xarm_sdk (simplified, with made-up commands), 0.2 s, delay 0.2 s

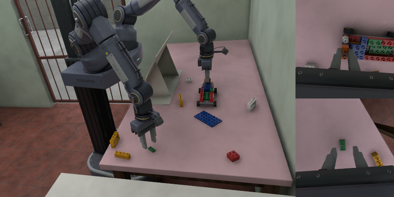R 438 -437 784, 0 0 -100, -41 -91 0, 38. L 564 62 822, 0 0 -100, 15 -99 0, 15. Base. Camera 809 -1093 1417, -40 77 -50, 91 39 -14
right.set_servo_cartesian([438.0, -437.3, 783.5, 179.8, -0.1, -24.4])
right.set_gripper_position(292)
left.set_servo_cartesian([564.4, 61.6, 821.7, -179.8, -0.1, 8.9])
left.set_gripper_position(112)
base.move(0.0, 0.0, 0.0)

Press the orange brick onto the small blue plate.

left.set_servo_cartesian([563.4, 61.9, 814.3, -180.1, 0.4, 8.9])
left.set_gripper_position(4)
